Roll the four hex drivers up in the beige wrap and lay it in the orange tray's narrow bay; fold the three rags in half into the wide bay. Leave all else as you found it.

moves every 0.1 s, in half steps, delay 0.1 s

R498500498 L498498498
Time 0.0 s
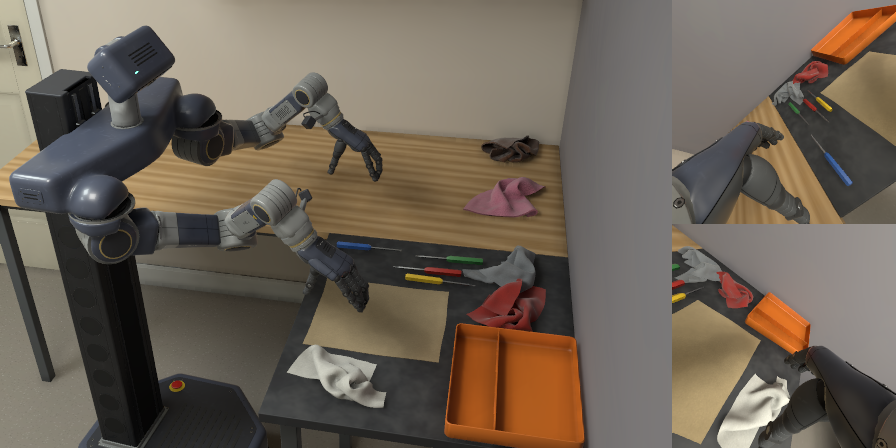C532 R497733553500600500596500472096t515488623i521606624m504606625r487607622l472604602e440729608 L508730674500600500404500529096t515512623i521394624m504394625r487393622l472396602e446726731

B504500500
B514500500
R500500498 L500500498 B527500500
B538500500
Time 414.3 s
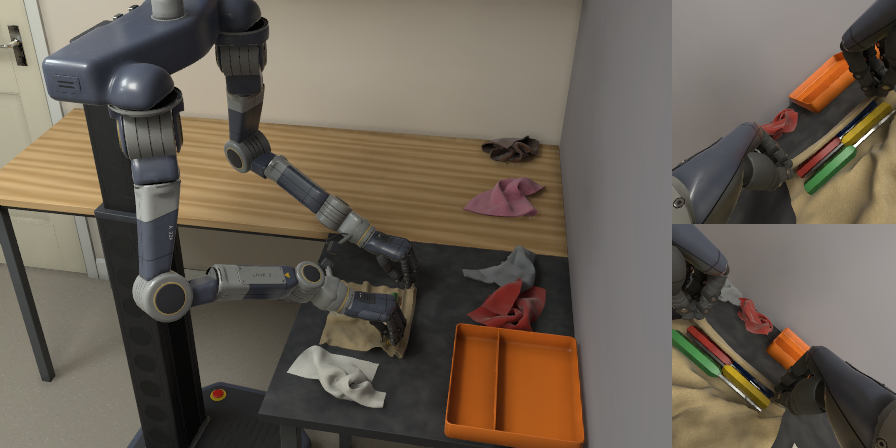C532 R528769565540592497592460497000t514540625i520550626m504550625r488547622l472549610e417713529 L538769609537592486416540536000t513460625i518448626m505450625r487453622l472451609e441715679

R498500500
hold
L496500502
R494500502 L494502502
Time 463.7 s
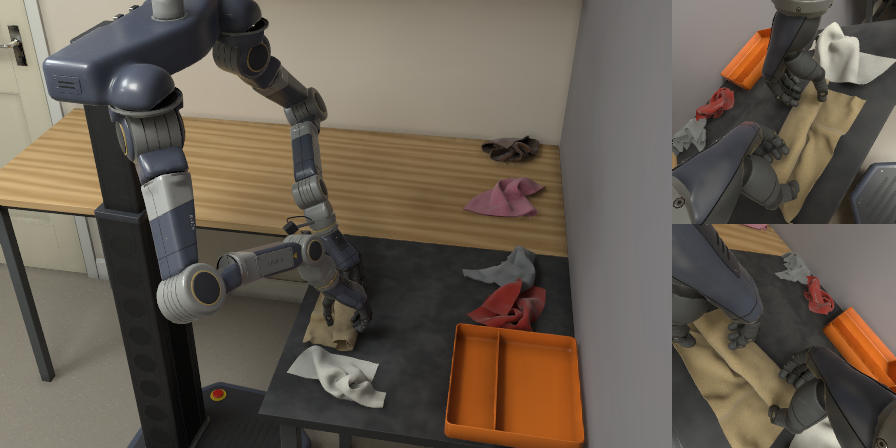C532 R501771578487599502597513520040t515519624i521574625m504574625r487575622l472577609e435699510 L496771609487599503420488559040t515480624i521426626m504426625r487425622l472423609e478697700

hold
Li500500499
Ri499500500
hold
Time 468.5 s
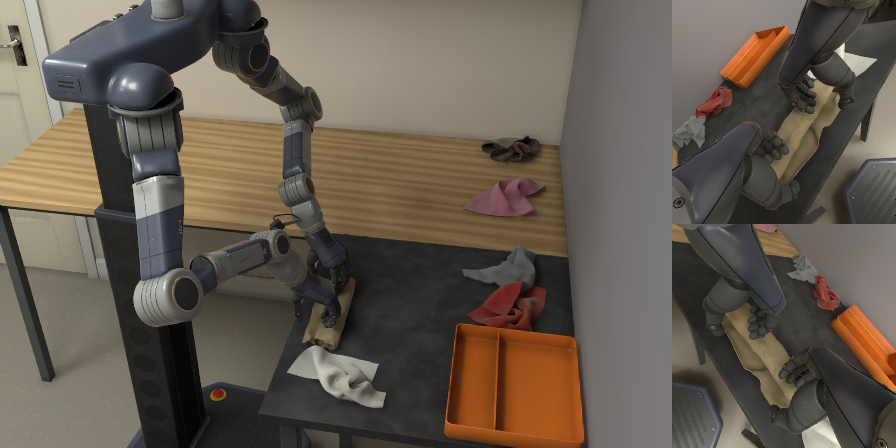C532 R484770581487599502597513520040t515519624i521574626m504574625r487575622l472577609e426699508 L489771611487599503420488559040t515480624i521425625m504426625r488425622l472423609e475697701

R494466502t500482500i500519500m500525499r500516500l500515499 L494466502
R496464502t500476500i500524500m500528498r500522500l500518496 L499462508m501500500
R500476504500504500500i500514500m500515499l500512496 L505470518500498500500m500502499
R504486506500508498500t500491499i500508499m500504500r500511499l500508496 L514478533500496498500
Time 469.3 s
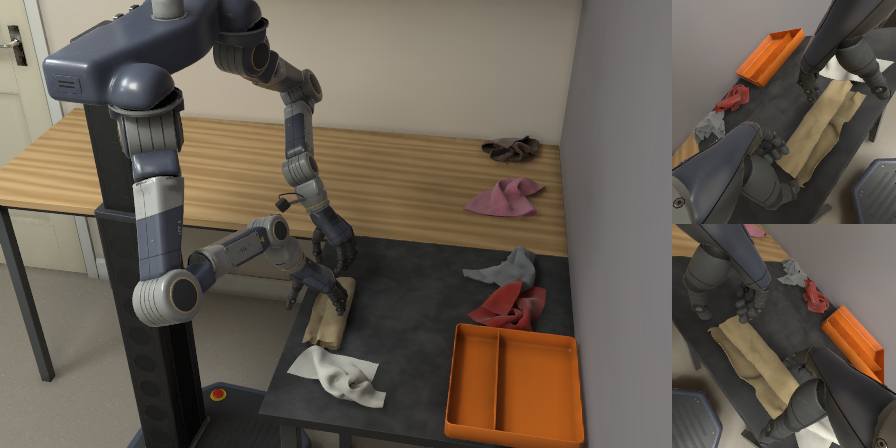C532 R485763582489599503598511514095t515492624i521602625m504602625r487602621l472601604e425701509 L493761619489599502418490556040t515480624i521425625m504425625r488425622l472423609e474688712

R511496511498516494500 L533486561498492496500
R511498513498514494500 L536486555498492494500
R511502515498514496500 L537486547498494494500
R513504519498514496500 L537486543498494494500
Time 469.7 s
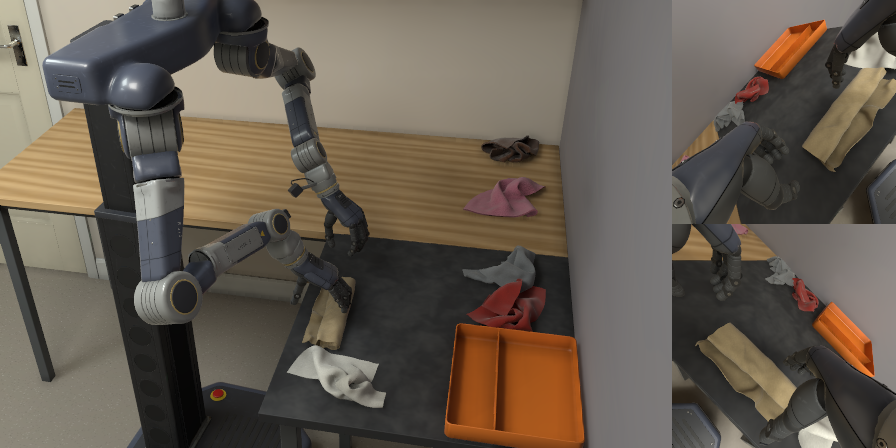C532 R488762585493600503600507502095t515492624i521602625m504602625r487602622l472601604e423705515 L502758634494600500414495550040t515480624i521425625m504425625r488425622l472423609e469677721

R514504523496514494500 L541484541500494494500
R518504527497516492500 L545484540500492494500e505464514
R520508530497516492500 L547484540500492494500e507466511
R520510532496516494500 L549486538500494494500
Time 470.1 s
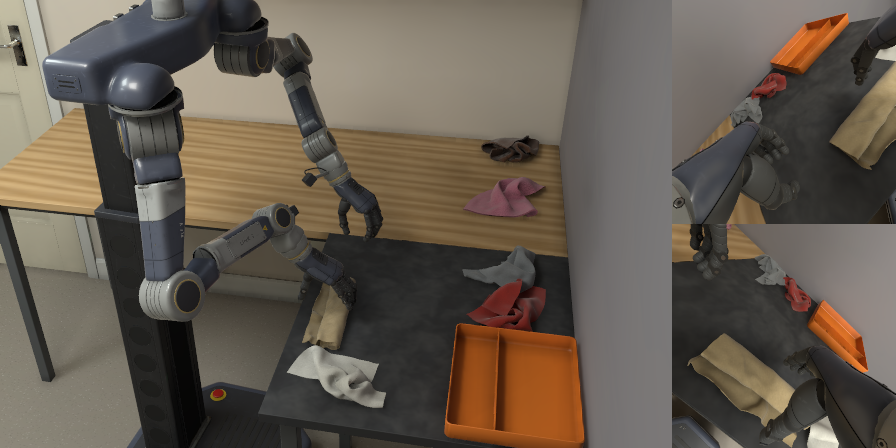C532 R491763589497600502600504492095t515492624i521602625m504602625r487602622l472601604e422711526 L510755643497600499412498547040t515480624i521425625m504425625r488425622l472423609e468669725

R520510534496516494500 L552486534500494494500
R512508523496512494500 L534488523500496496500
L511494509500498498500
R498500500 L500498500
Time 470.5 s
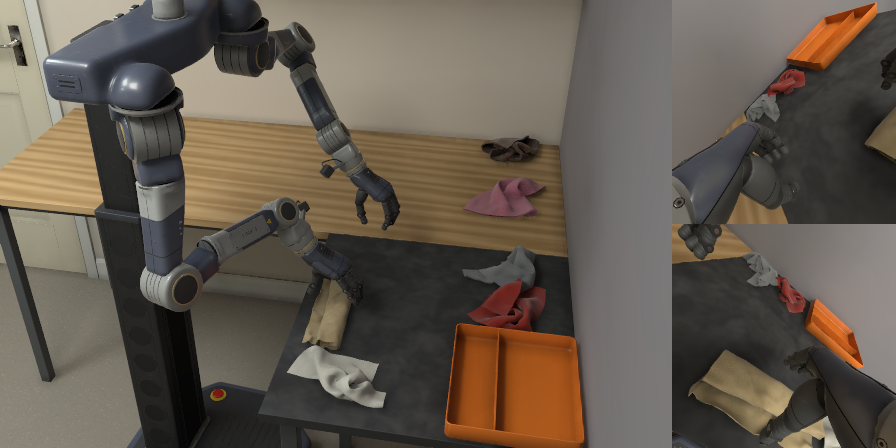C532 R496766597502600499598498479095t515492624i521602625m504602625r487602622l472601604e418717542 L522752651501600499409502542040t515480624i521425625m504425625r488425622l472423609e470663726

hold
hold
hold
R496506500
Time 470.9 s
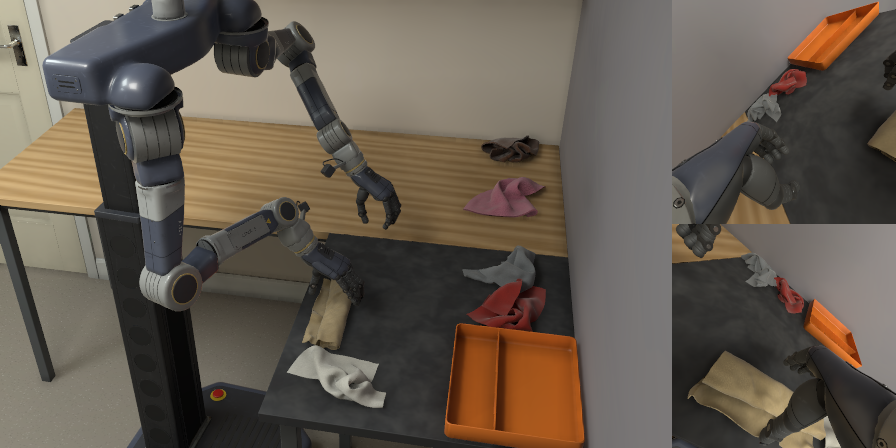C532 R496766597502600499598498479095t515492624i521602625m504602625r487602622l472601604e418717542 L522752651502600499409502542040t515480624i521425625m504425625r488425622l472423609e470664726

R494516498
R494522496
R494522498
R496522498
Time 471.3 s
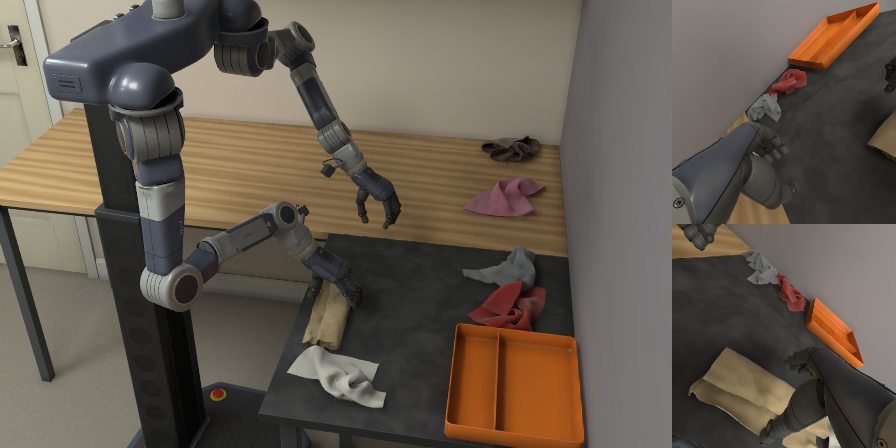C532 R496769597502600499598498479095t515492624i521602625m504602625r487602622l472601604e419717541 L522752651502600499409502541040t515480624i521425625m504425625r488425622l472423609e469664726

R496524498
R496526500
R498524500
R498514500
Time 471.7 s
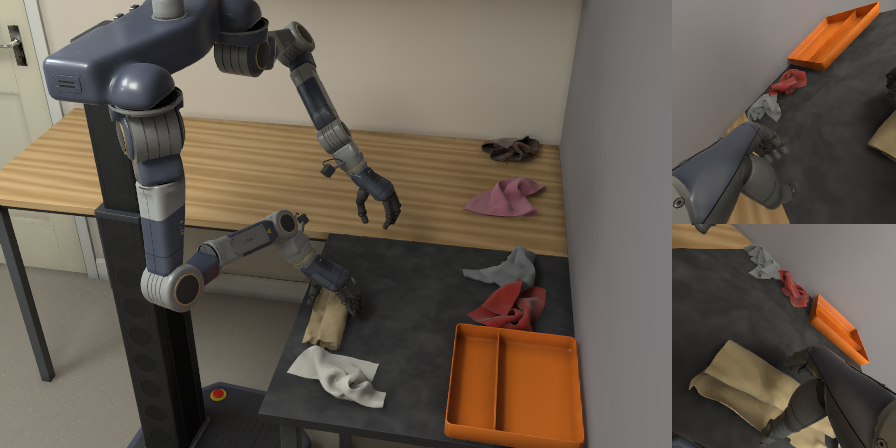C532 R495774596502600499598498479095t515492624i521602625m504602625r487602622l472601604e419717540 L522752651502600499409502542040t515480624i521425625m504425625r488425622l472423609e469664726

hold
hold
hold
Rt500508500i500492500m500492500r500492500l500497502
Rt500512500i500488500m500488500r500488500l500494503
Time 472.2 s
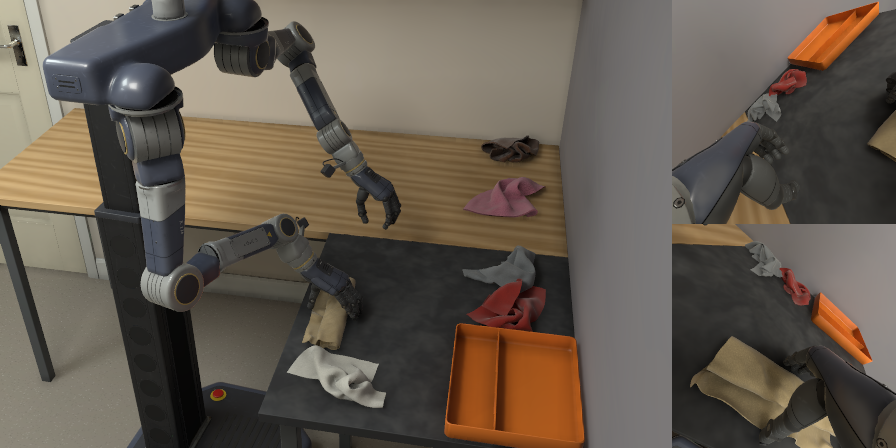C532 R495776596502600499598498479094t515492624i521602626m504602625r487602622l472601604e419717541 L522752651502600499409502542040t515480624i521425625m504425625r488425622l472423609e469664726

R500500500t500511500i500490500m500488500r500489500l500492504
Rt500511500i500490500m500488500r500488500l500489503
Rt500512500i500489500m500488500r500488500l500489502
R498500498t500512500i500490500m500488500r500488500l500488501
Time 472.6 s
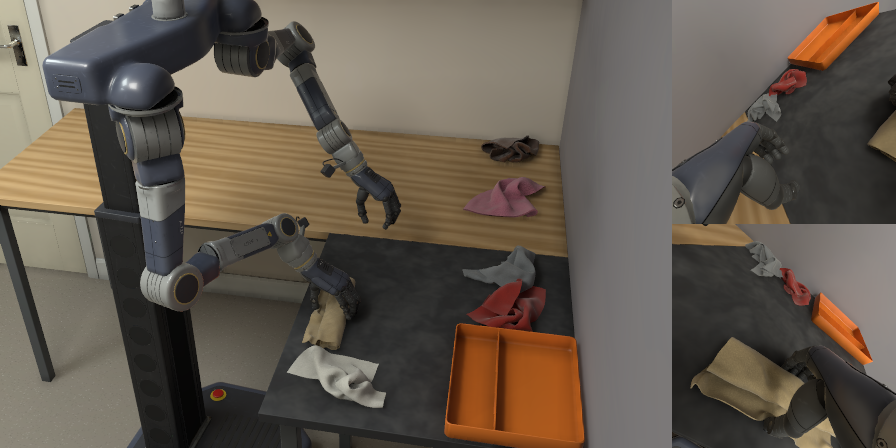C532 R496776597502600499598498479065t515506625i521586626m504586625r487586622l472589609e419717541 L522752651502600499409502542040t515480624i521425625m504425625r488425622l472423609e469664726

Rt500511500i500489500m500488500r500488500l500487500
Rt500510500i500495500m500495500r500495500l500495500
Rt500509500i500494500m500495500r500496500l500495500
R498502498500500500500t501502499i500497499m500498499r500494500l500494500
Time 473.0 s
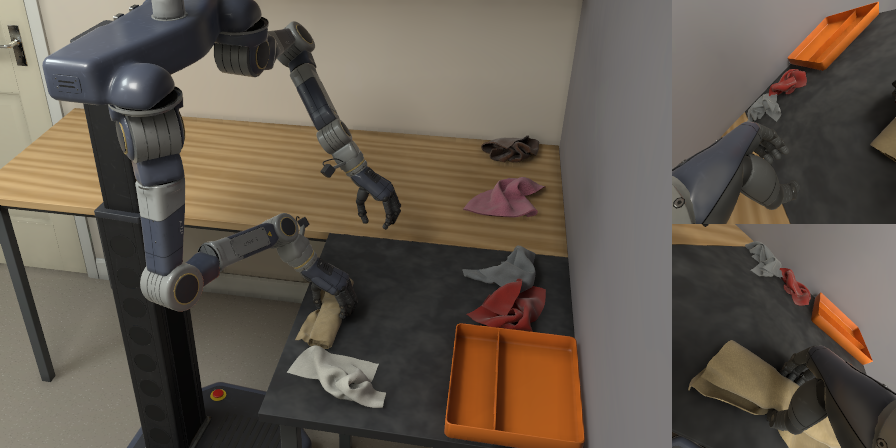C532 R496776597502600499598498479046t515514625i521575626m504575626r487575622l472577609e419717541 L522752651502600499409502542040t515480624i521425625m504425625r488425622l472423609e469664726

Rt501507499i500494499m500495499r500493500l500493500
Rt501513498i500493499m500493499r500493499l500495500
R498500498m500494499
Rl500498500
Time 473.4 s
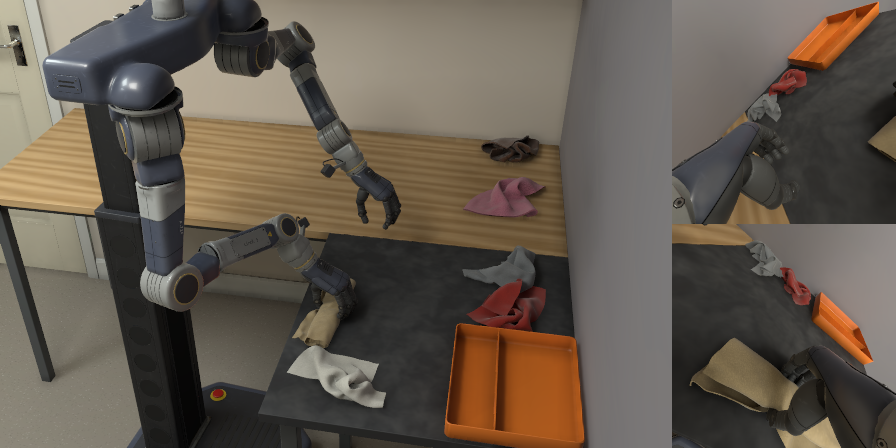C532 R496776597502600499598498479037t516518624i521569625m504571625r487569622l472569609e419717541 L522752651502600499409502542040t515480624i521425625m504425625r488425622l472423609e469664726

R500500498t500509499i500495499m500494499r500495500l500496500
Rr500495500
Rt499505500i500498500r501495500l500497500
R500500500t499503499r501495499l500498500
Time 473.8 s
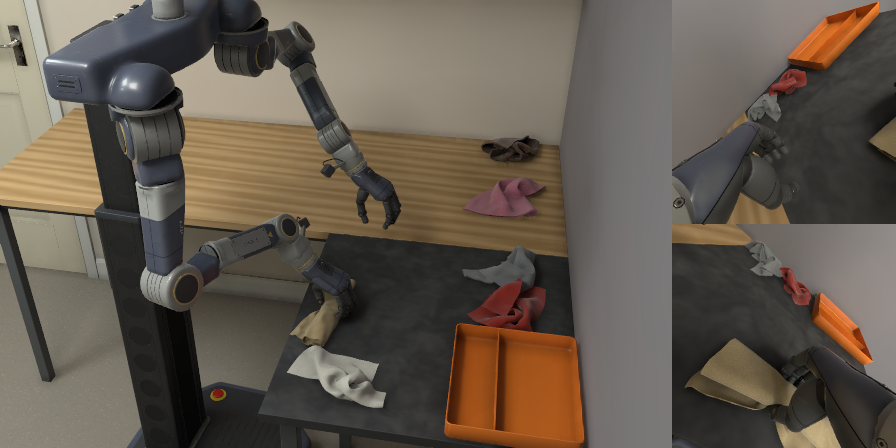C532 R496776596502600499598498479029t516523624i521565624m504568625r487566622l472565609e419717541 L522752651502600499409502542040t515480624i521425625m504425625r488425622l472423609e469664726

R500500498t499502500m500497500r500495499l500498500
Rl500498500
R500500498t499502500
Rl500499500
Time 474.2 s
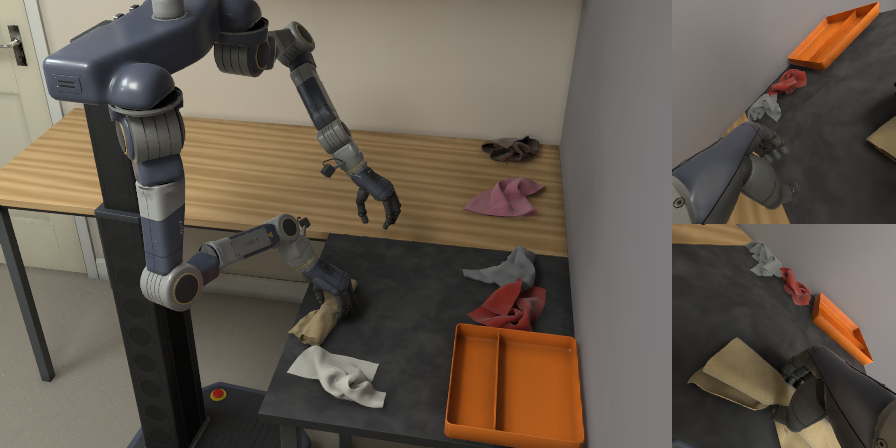C532 R496776596502600499598498479029t516522624i521564625m504566625r487563622l472563609e418717542 L522752651502600499409502542040t515480624i521425625m504425625r488425622l472423609e469664726

Rt499502500r501497500
R500500498l500499500
hold
Ri500500501m500498500
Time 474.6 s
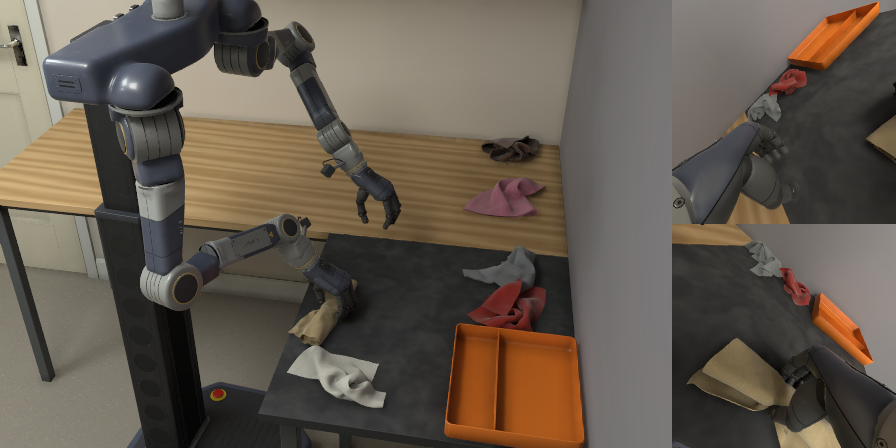C532 R497776596502600499598498479030t516520625i521564625m504566625r487562622l472562609e418717542 L522752651502600499409502542040t515480624i521425625m504425625r488425622l472423609e469664726

R500500498r500497499
hold
R500500498i500499500m500498500r500496499l500499500
Rt499504500
Rl500499500
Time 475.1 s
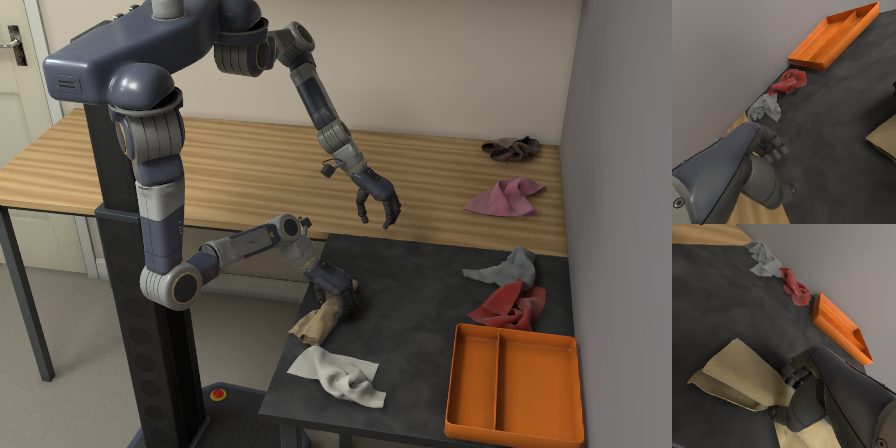C532 R497776596502600499598498479030t516520625i521564626m504565626r487561622l472561609e418717542 L522752651502600499409502542040t515480624i521425625m504425625r488425622l472423609e469664726

Rm500498499l500499500
Rt499505499i500499500
Rr501496499l500499500
hold
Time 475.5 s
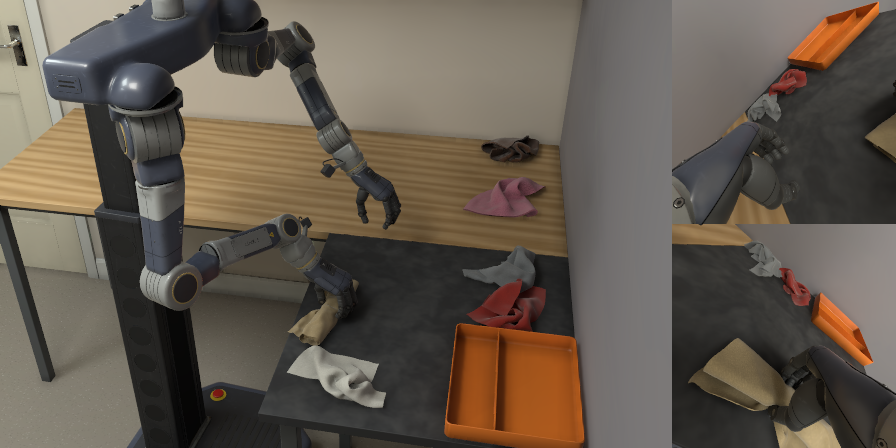C532 R497776596502600499598498479029t516520625i521563626m504564626r487560622l472560609e418717543 L522752651502600499409502542040t515480624i521425625m504425625r488425622l472423609e469664726

hold
hold
Rm500498500
hold
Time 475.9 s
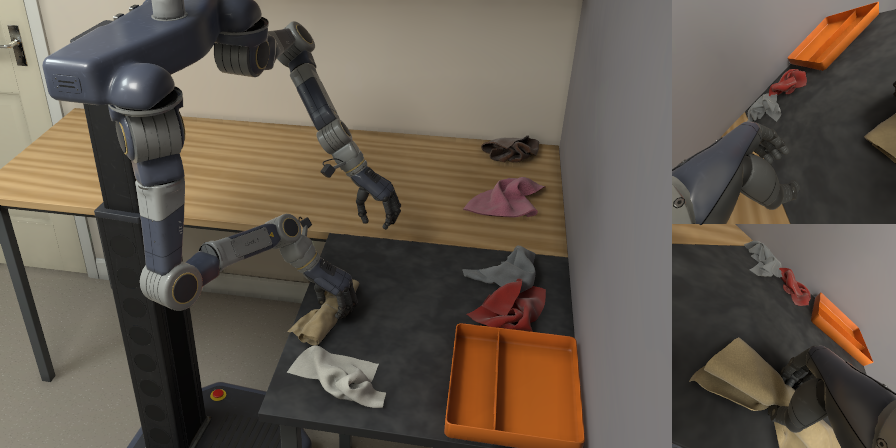C532 R497776596502600499598498479028t516520625i521563626m504564625r488560622l472559609e418717542 L522752651502600499409502542040t515480624i521425625m504425625r488425622l472423609e469664726

hold
hold
hold
hold
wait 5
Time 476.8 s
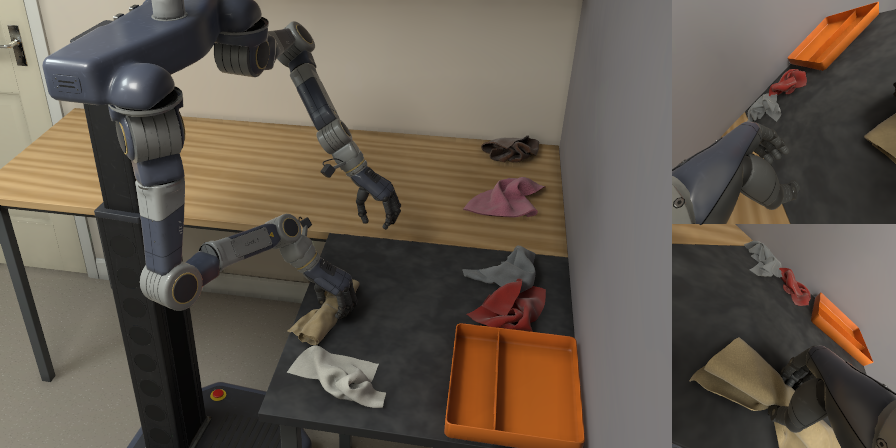C532 R497776596502600499598498479028t516520625i521563626m504564626r488560622l472559609e418717542 L522752651502600499409502542040t515480624i521425625m504425625r488425622l472423609e469664726

hold
hold
hold
hold
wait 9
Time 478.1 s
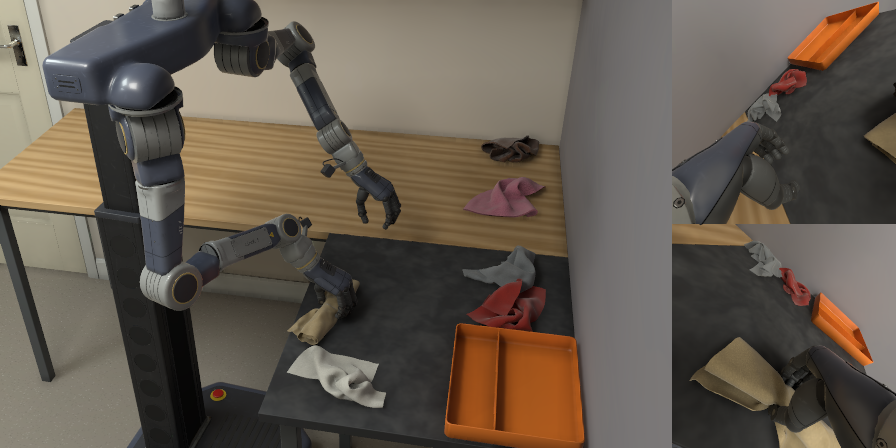C532 R497776596502600499598498479028t516520625i521563626m504563626r488559622l472559609e418717542 L522752651502600499409502542040t515480624i521425625m504425625r488425622l472423609e469664726

R500496498
R500490498500498500500
R500486500
R500486498500496498500i500499500
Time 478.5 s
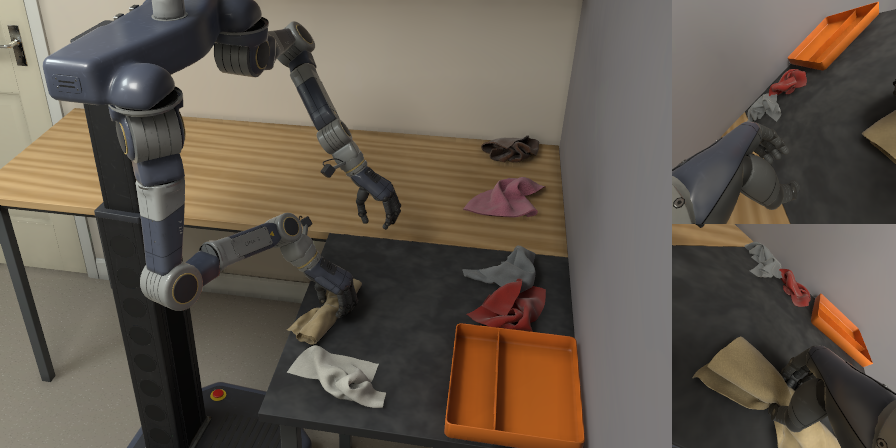C532 R497775596502600499598498479026t516522624i521563626m504563626r488558622l472559609e418717542 L522752651502600499409502542040t515480624i521425625m504425625r488425622l472423609e469664726

R502486498l500499500
R502486498500496500500t500503500
R502486498i500499500m500499500
R504486496500496500500r500499500
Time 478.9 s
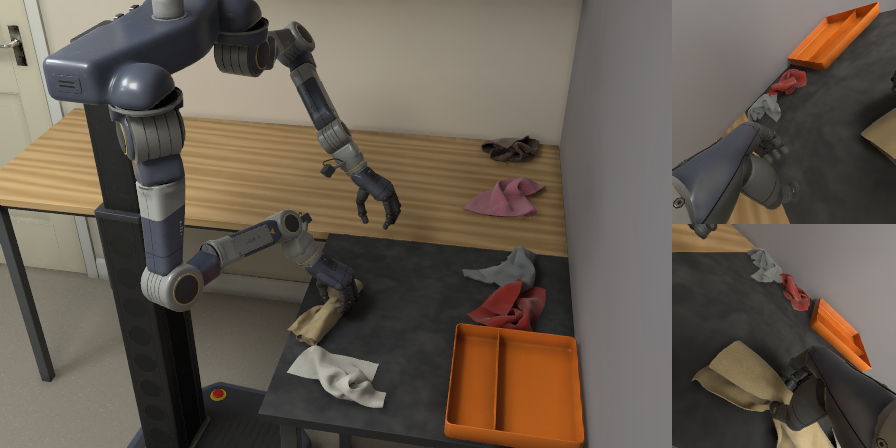C532 R498772596502600499598498482023t515524624i521562626m504562626r488557621l472559609e419717541 L522752651502600499409502542040t515480624i521425625m504425625r488425622l472423609e469664726

R506486496502494500500t500502500i500499500m500498500r500498500l500499500
R508486495502494500500i500498500
R510486495500494500500t500502500l501498500e496502506
R510486495500494500500t500502500m500498500r500499500
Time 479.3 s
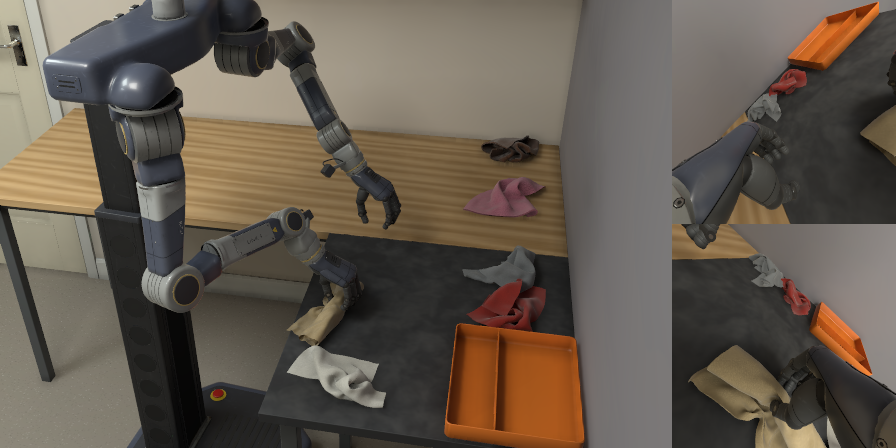C532 R500769595502600500599498486019t516526624i521560626m504560626r488555621l472558609e419717540 L522752651502600499409502542040t515480624i521425625m504425625r488425622l472423609e469664726

R512486495500494498500t500502500i500499500r500498500l500498500
R512486495500494498500t499502500i500498500
Rt499502500m500499500r500498500l500498500
R500496496t500497500i500508500m500510500r500511500l500513500
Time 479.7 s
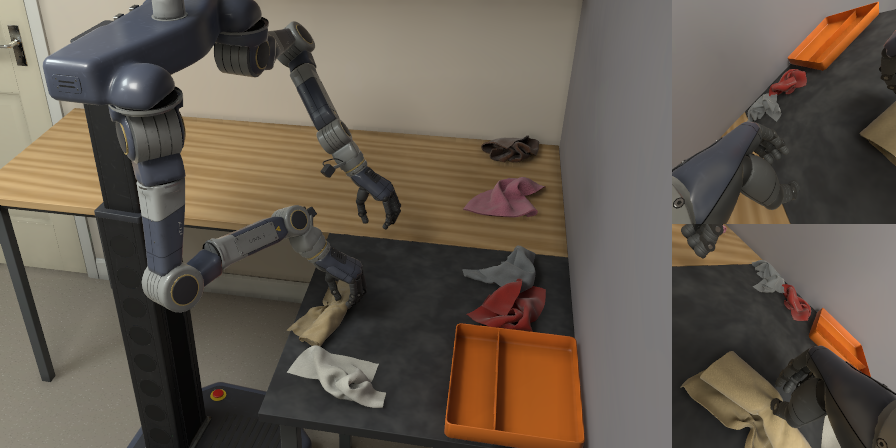C532 R503766594502600500600498491015t515528624i521559626m504559626r488553621l472555609e419717541 L522752651502600499409502542040t515480624i521425625m504425625r488425622l472423609e469664726

R498498498t500494500m500511500r500519501l500514500
Ri500508500m500511500r500516500
Ri500507500l500508500
Rl500506500
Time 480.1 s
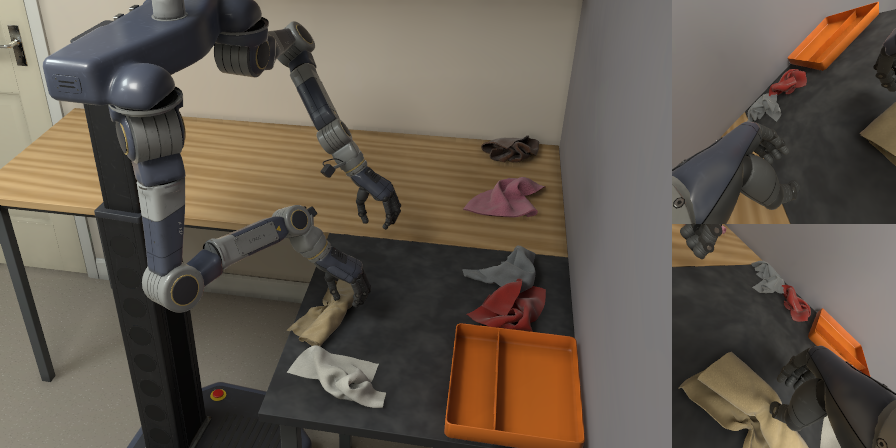C532 R503766594502600500600498491031t515523624i521567626m504570626r488570622l472569609e419717541 L522752651502600499409502542040t515480624i521425625m504425625r488425622l472423609e469664726

Rr500501500
hold
hold
R496500500500504500500t500499500i500501500m500501500r500501500l500501500
R494502500500508500500t500491500i500509500m500509500r500510500l500508500
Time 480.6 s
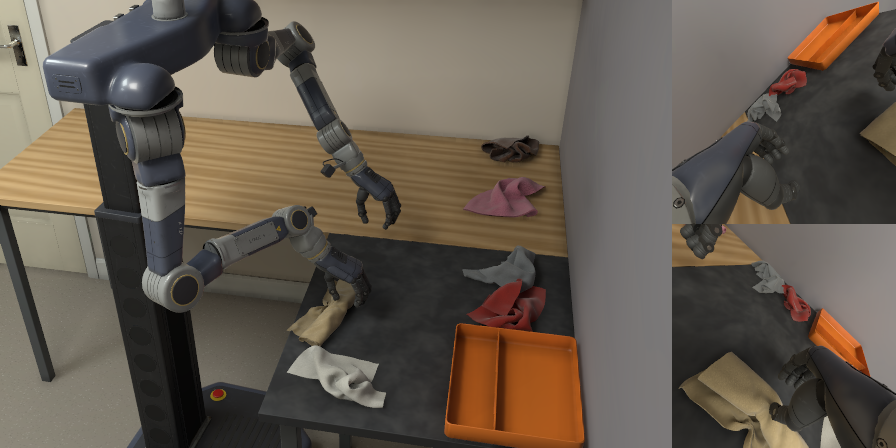C532 R503766594502600500600498491034t515522624i521572626m504571626r488572622l472574609e419717541 L522752651502600499409502542040t515480624i521425625m504425625r488425622l472423609e469664726

R492502499500508500500t500482500i500517500m500517500r500515501l501514500
R492502499500508500500t500478500i500521500m500520500r500518501l501517498
R492502499500510500500m500515500r500515500
R492502499500510500500r500509499l500507498
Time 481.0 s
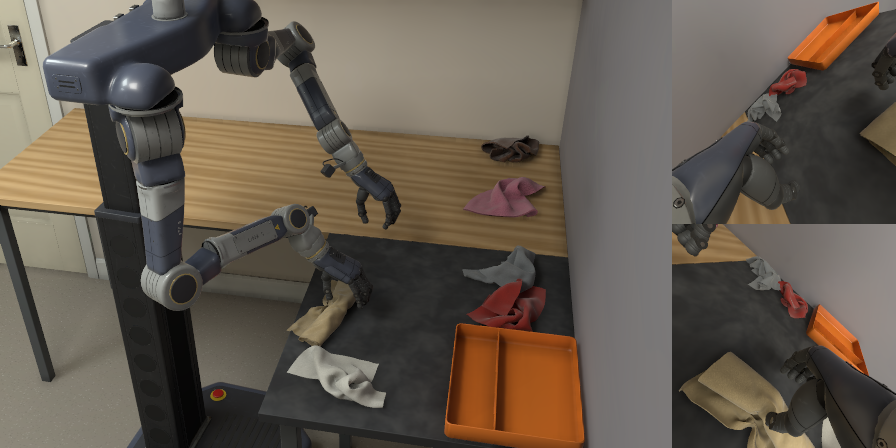C532 R502767595502600500599498485067t515506625i521588626m504588626r488587623l473589609e418717543 L522752651502600499409502542040t515480624i521425625m504425625r488425622l472423609e469664726

R492502499500510500500l499504498
R494502500500508500500
R494502502500508500500
R492502501500510500500
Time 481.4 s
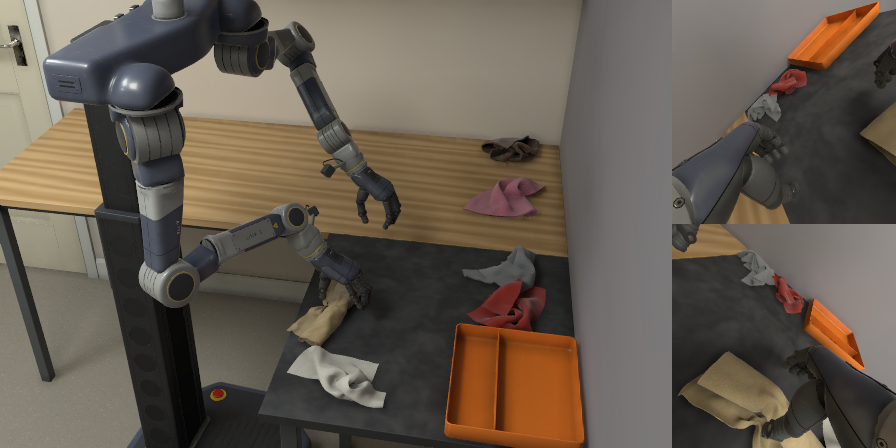C532 R501767595502600500597498477082t515498624i521595626m504595626r488596622l473594608e416718547 L522752651502600499409502542040t515480624i521425625m504425625r488425622l472423609e469664726

R492502499500510500500
R492502499500508500500
R492502499500508500500
R494500500500510500500
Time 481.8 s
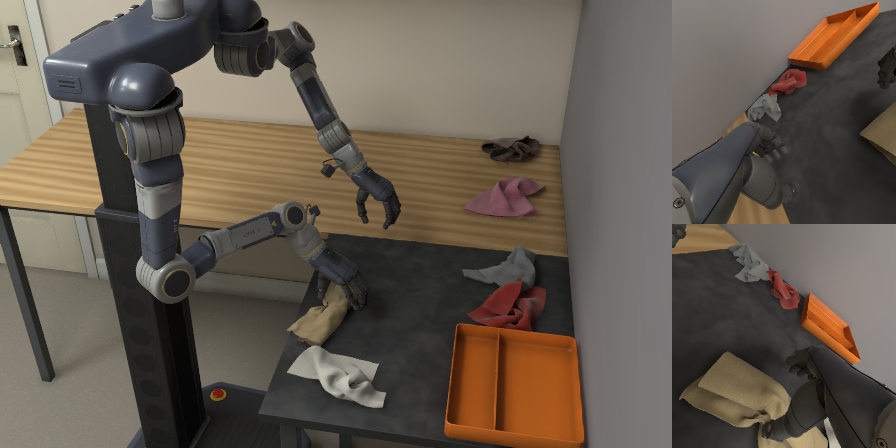C532 R500768595502600500596498471082t515498624i521595626m504595626r488596622l473593608e413718551 L522752651502600499409502542040t515480624i521425625m504425625r488425622l472423609e469664726

R492502499500510500500
R492502499500508498500
hold
hold
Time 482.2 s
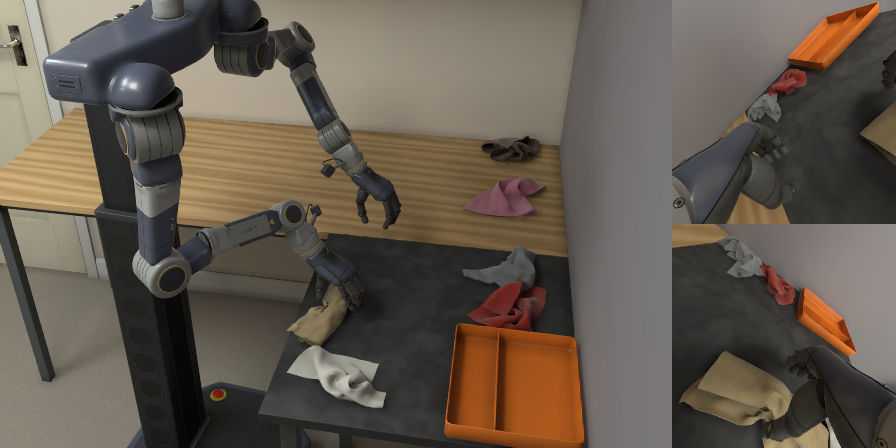C532 R499769595502600499594498465082t515498624i521595626m504595626r488596622l473593608e411719555 L522752651502600499409502542040t515480624i521425625m504425625r488425622l472423609e469664726

hold
hold
R496508500
R494520500
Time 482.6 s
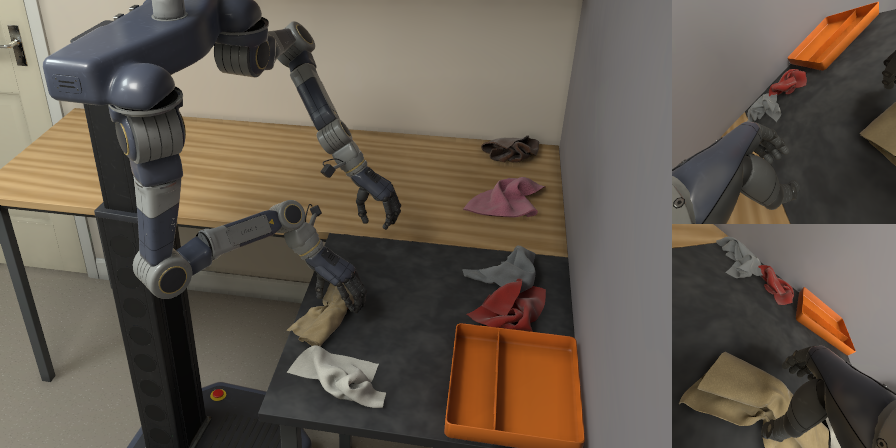C532 R499769595502600500593498464082t515498624i521595626m504595626r488596622l473593608e411719555 L522752651502600499409502542040t515480624i521425625m504425625r488425622l472423609e470664726

R494524500
R496522500
R496522498
R496520500
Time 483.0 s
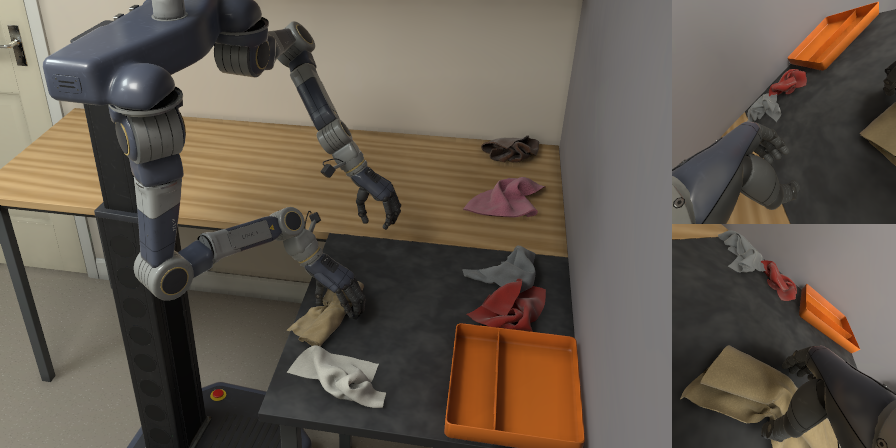C532 R499774595502600499593498464082t515498624i521595626m504595626r488596622l473593608e412719554 L522752651502600499409502542040t515480624i521425625m504425625r488425622l472423609e469664726

R498512500
hold
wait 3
Rt500501500
R498500496
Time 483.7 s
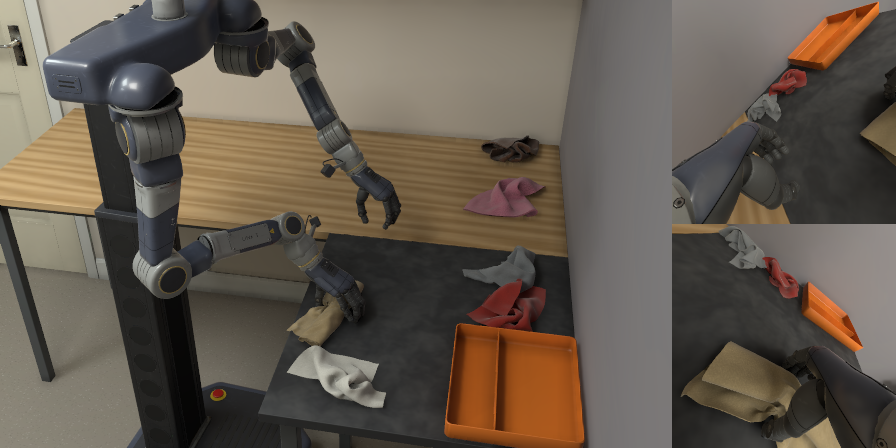C532 R498776595502600500593498464083t515498624i521595626m504595626r488596622l473593608e411719555 L522752651502600499409502542040t515480624i521425625m504425625r488425622l472423609e469664726

hold
Rt500502500
hold
hold
Rt500506500i500497499m500496499r500495500l500494501
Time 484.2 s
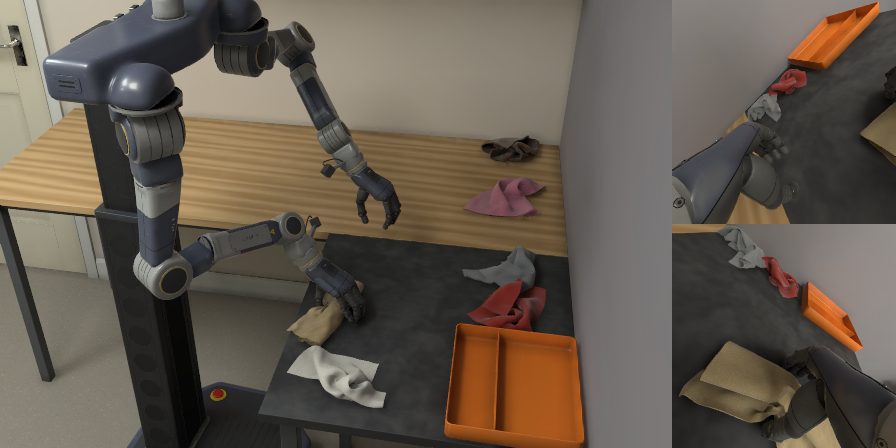C532 R499776595502600500593498464082t515498624i521595626m504595626r488596622l473593608e412719554 L522752651502600499409502542040t515480624i521425625m504425625r488425622l472423609e469664726

hold
Rt500506500i500496500m500495500r500495500l499495501
Rt500506500i500494500m500495500r500495500l499500499
Rt500506500i500494500m500495500r500495500l499502499
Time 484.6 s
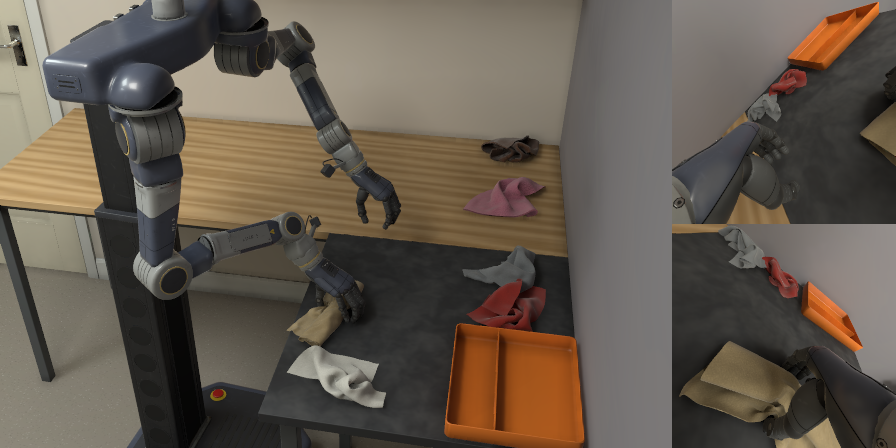C532 R499776595502600500593498464073t515503624i521591625m504590625r488590622l473583611e412719554 L522752651502600499409502542040t515480624i521425625m504425625r488425622l472423609e469664726

Rt500506500i500495500m500495500r500495500l499503498
Rt500506500i500494500m500495500r500495500l499504498
Rt500507500i500494500m500495500r500495500l499504498
Ri500495500m500495500r500495500l499508498
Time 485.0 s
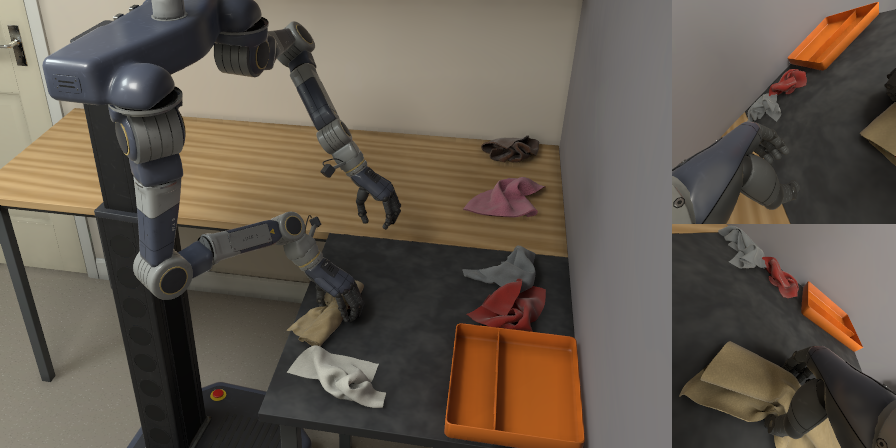C532 R498776595502600500593498464061t515507624i521583625m504584625r488583622l473582611e412719554 L522752651502600499409502542040t515480624i521425625m504425625r488425622l472423609e470664726

Rt500506500i500495500m500495500r500495500
Rt500506500i500495500m500495500r500495500
Rt500506500i500495500m500495500r500495500
Ri500495500m500495500r500495500
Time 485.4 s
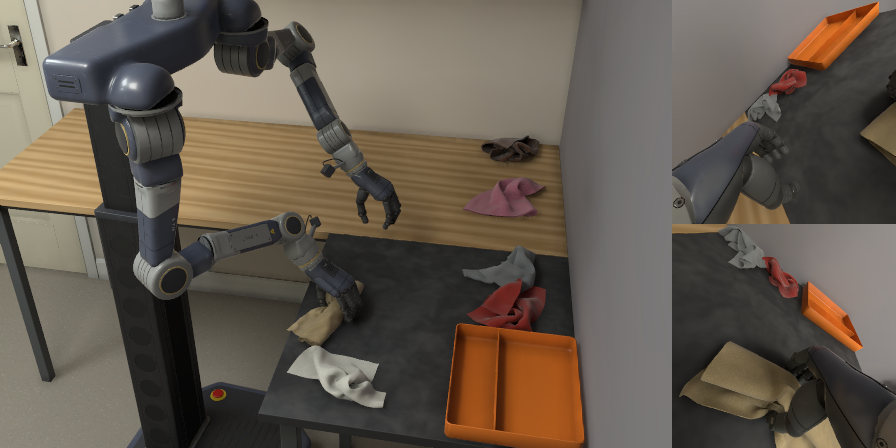C532 R498776595502600500593498464049t515512624i521576625m504577625r488577622l473590609e412719554 L522752651502600499409502542040t515480624i521425625m504425625r488425622l472423609e470664726

Rt500505500i500496500m500495500r500495500
Ri500496500m500495500r500495500
Rt500505500i500496500m500495500r500495500
Ri500496500m500495500r500495500
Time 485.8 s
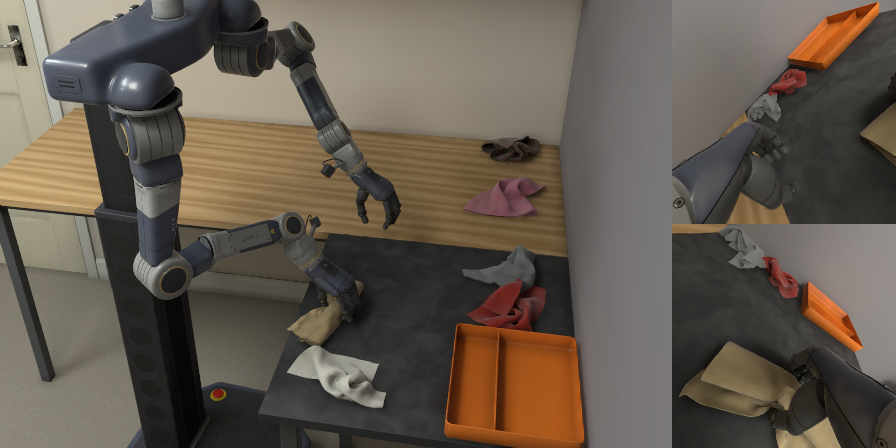C532 R498776595502600500593498464041t515515624i521571625m504571625r488571622l472590609e411719554 L522752651502600499409502542040t515480624i521425625m504425625r488425622l472423609e470664726

Rt500505500i500496500m500495500r500495500
Ri500496500m500495500r500495500
Rt500505500i500496500m500495500r500495500
Rt500505500i500496500m500495500r500495500
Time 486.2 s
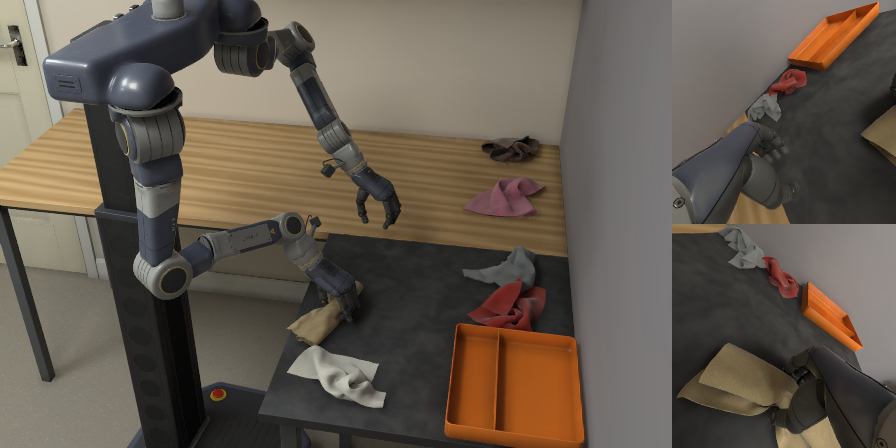C532 R499776595502600500593498464033t515518624i521566625m504566625r488565622l472590609e412719554 L522752651502600499409502542040t515480624i521425625m504425625r488425622l472423609e470664726

Rt500505500i500496500m500494500r500495500
Rt500506500i500495500m500494500r500494500
Ri500495500m500494499r500494500
Rt500507500i500495500m500493499r500494499
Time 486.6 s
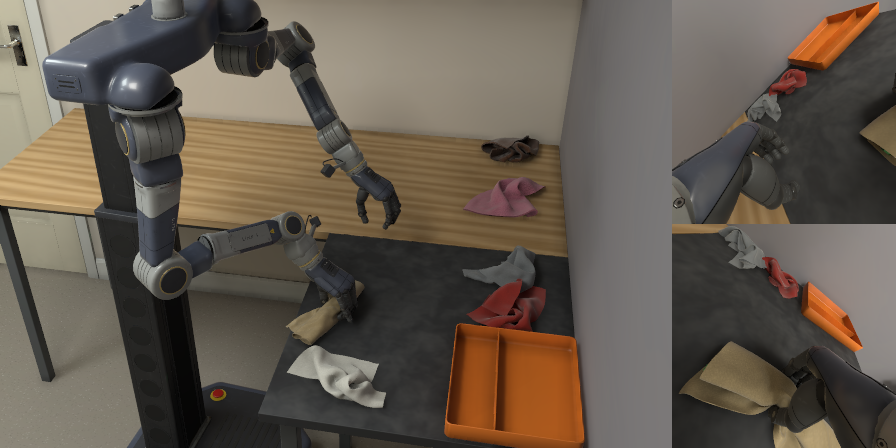C532 R499776595502600500593498464027t515519625i521560625m504561626r488559622l472590609e411719554 L522752651502600499409502542040t515480624i521425625m504425625r488425622l472423609e470664726

Rt500508500i500495500m500493499r500494499
Rt500503499i500499500m500493499r500494499
Rt500506499i500498499m500497498
Rt501513498i500495498m501496498r500496500
